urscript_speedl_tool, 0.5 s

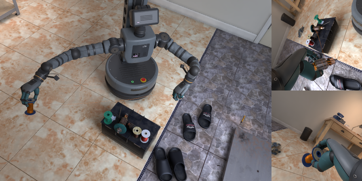R -473 1111 743, -16 84 -52, -49 -53 -70, 27, tips 16 24 123, 24 70 125, 7 63 125, -10 43 55, -22 42 50. L 430 1209 935, 26 96 -6, 85 -20 48, 34, tips 18 -21 125, 24 -72 126, 6 -68 126, -10 -43 56, -22 -42 51. Camera 1595, 9 78 62, 99 -11 0

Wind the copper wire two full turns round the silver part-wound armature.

speedl(in_tool([-0.020, 0.025, 0.033, -0.17, 0.01, 0.11]), a=5) # right
rq_move(222) # right
set_thumb([0.000, 0.000, 0.000]) # right
set_index([0.000, 0.000, 0.000]) # right
set_middle([0.000, 0.000, 0.000]) # right
set_ring([0.000, 0.000, 0.000]) # right
set_little([0.000, 0.000, 0.000]) # right
speedl(in_tool([0.101, -0.025, -0.048, 0.48, 0.30, 0.34]), a=5) # left
rq_move(204) # left
set_thumb([0.000, 0.000, 0.000]) # left
set_index([0.000, 0.000, 0.000]) # left
set_middle([0.000, 0.000, 0.000]) # left
set_ring([0.000, 0.000, 0.000]) # left
set_little([0.000, 0.000, 0.000]) # left
